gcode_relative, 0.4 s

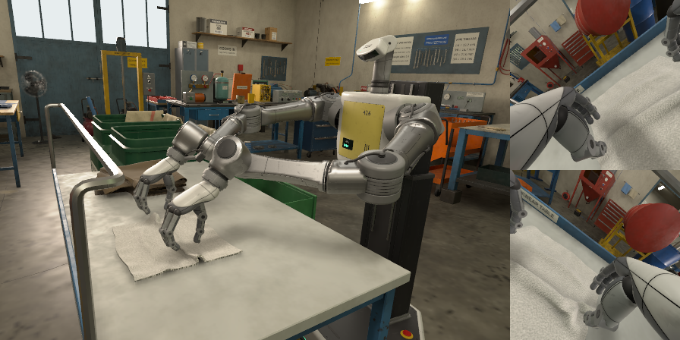R 860 15 859, 3 0 -100, 99 14 3, 42, tips 14 22 135, 25 80 136, 7 80 136, -12 81 131. L 827 238 858, 3 1 -100, -99 -14 -3, 42, tips 14 -22 135, 25 -80 136, 6 -80 135, -11 -81 131. Base. Camera 983 970 1236, -40 -88 -26, -91 40 4

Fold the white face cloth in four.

T1 G91 G1 X1.1 Y-2.9 Z-23.8 A-0.2 B-0.3 C0.5 S41.5
T2 G91 G1 X-1.3 Y-2.4 Z-24.0 A0.0 B0.0 C0.0 S42.7
